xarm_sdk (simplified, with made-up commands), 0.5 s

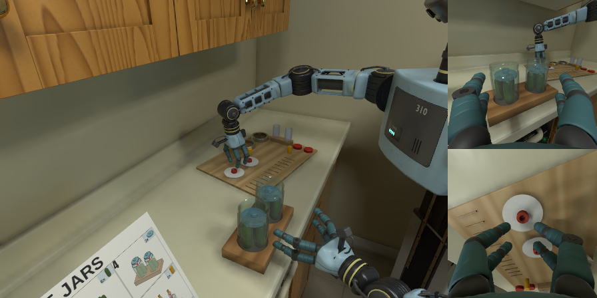R 535 -330 72, -14 -8 -99, 50 -87 0, 35, tips 18 -26 131, 19 26 131, -19 26 131, -19 -25 131. L 406 129 137, 53 -85 0, -85 -53 0, 112, tips 19 66 131, 19 -66 131, -19 -66 131, -19 66 131. Base. Camera 576 637 622, 1 -89 -46, -100 0 -3
right.set_servo_cartesian([535.4, -329.6, 71.7, -179.8, 9.2, 29.7])
right.set_gripper_position(269)
right.move_thumb(18.3, -25.7, 131.2)
right.move_index(18.6, 25.8, 130.8)
right.move_middle(-18.6, 26.4, 131.4)
right.move_ring(-18.6, -25.5, 130.6)
left.set_servo_cartesian([406.1, 128.5, 137.0, 129.9, -89.7, -7.6])
left.set_gripper_position(850)
left.move_thumb(18.6, 66.1, 131.1)
left.move_index(18.6, -66.1, 131.1)
left.move_middle(-18.6, -66.1, 131.0)
left.move_ring(-18.6, 66.1, 131.1)
base.move(0.0, 0.0, 0.0)

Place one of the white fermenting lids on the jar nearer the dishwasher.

right.set_servo_cartesian([536.0, -329.5, 40.3, -179.9, 8.6, 29.7])
right.set_gripper_position(273)
right.move_thumb(18.3, -25.9, 131.1)
right.move_index(18.6, 25.9, 130.8)
right.move_middle(-18.6, 26.4, 131.5)
left.set_servo_cartesian([406.1, 128.3, 137.0, 124.1, -89.7, -1.8])
left.move_ring(-18.6, 66.1, 131.0)
base.move(-0.1, 0.1, 0.0)
